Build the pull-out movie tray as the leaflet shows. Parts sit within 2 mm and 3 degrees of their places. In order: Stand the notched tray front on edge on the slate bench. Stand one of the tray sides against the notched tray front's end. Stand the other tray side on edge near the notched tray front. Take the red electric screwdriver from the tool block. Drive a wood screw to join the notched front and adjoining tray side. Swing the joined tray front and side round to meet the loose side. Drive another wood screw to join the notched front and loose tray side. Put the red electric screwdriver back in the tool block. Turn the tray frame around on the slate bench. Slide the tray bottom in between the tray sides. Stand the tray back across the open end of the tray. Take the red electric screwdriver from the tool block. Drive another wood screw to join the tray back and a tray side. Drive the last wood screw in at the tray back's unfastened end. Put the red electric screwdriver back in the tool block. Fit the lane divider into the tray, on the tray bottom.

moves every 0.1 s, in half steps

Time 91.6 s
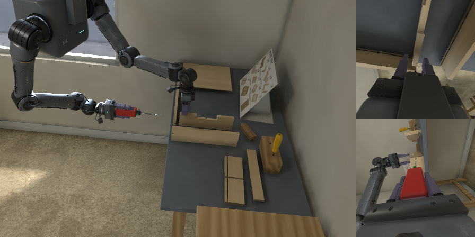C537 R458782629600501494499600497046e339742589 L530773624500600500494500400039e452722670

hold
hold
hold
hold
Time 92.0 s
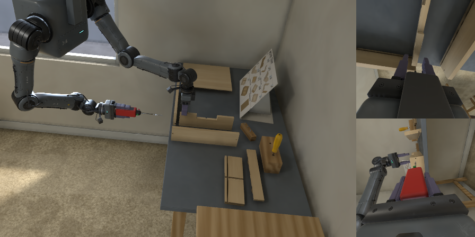C537 R458782629600501494499600497046e339742590 L530773624500600500494500400039e452722670

hold
hold
L500512500
L501528498
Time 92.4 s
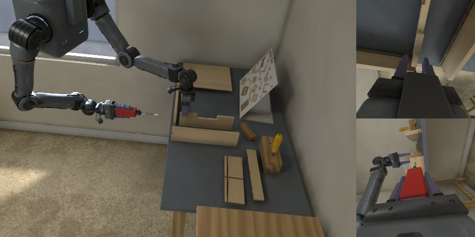C537 R458782629600501494499600497046e339742590 L530775624500600500494500400039e452722670

L500546500
L502556501
L502562501
L500558500
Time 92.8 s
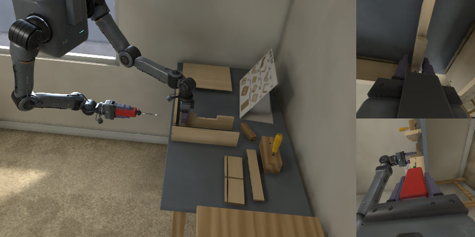C537 R458782629600501494499600497046e339742590 L530786624500600500494500400039e453721671

L500542500
L500526500
L502512501
hold
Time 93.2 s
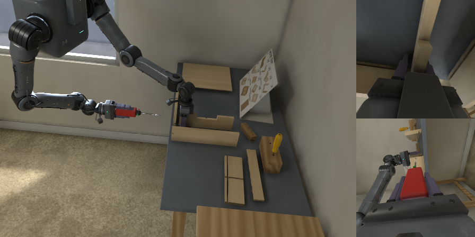C537 R458782629600501494499600497046e339742590 L530793624500600500494500400039e454720670

hold
L500500500500500500461
hold
hold
hold
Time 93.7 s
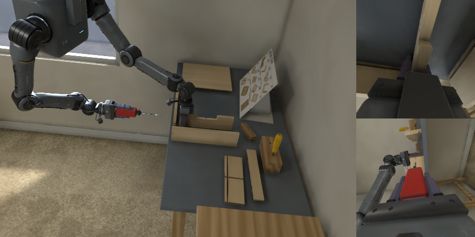C537 R458782629600501494499600497046e339742590 L530793624500600500494500400019e454720670

hold
hold
hold
hold
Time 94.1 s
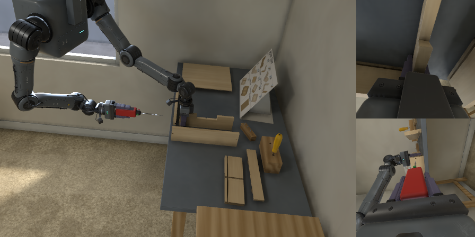C537 R458782629600501494499600497046e339742590 L530793624500600500494500400019e454720670

R506498499 L497498500
R516498499 L493498500
R528498496 L491500498
R536498495 L488500499
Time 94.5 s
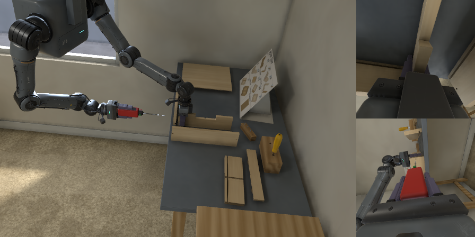C537 R461782629600501494499600497046e342743590 L529793624500600500494500400019e453721671

R536500495 L487498498500498500500
R532500497498498499500 L487498500
R524498498 L490500500
R515498496 L496500499
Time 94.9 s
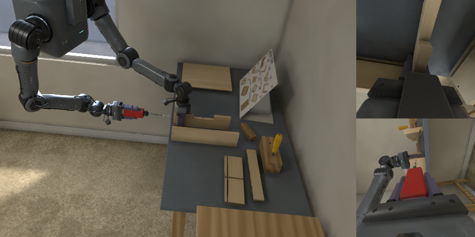C537 R468782628600501495499600497046e347744590 L526793624500600500495500400019e450724672

R506500499
hold
hold
hold
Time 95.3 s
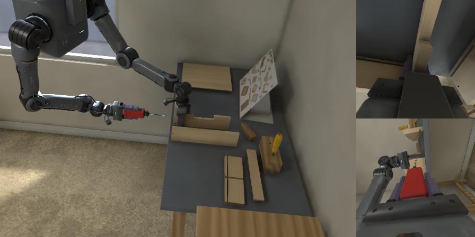C537 R469782628600501495499600497046e347744591 L526793624500600500495500400019e450724672

hold
hold
hold
L502498501
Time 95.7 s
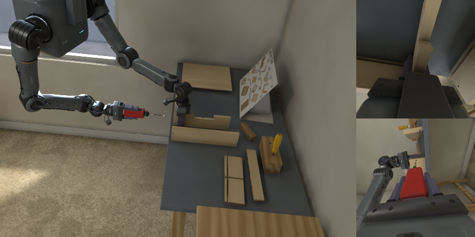C537 R469782628600501495499600497046e347744591 L526793624500600500495500400019e450724672

hold
hold
hold
R503498500 L503498500498500499500
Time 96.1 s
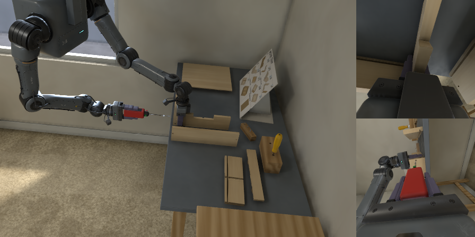C537 R469782628600501495499600497046e347744591 L526793624500600500495500400019e450724672

R507500498501500498500 L503498500497502500500
R511502496 L503498500497502500500
R512500497
R512498497 L500500500498500499500
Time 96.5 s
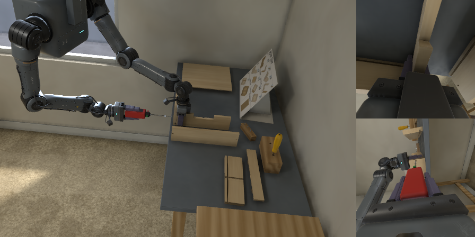C537 R471782628600500495500600497046e349744591 L526792624499600499494499400019e450724672

R511500498
R511500498
R513498500 L501498498
R513498500
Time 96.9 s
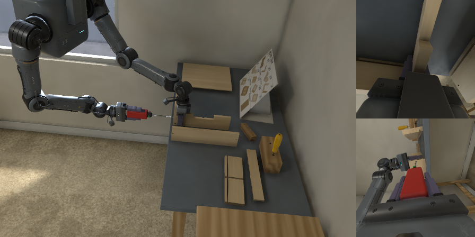C537 R473782627600500495500600497046e351744591 L526793624500600498494498400019e450724672

R512498501
R513498500
R511498498
R508498499
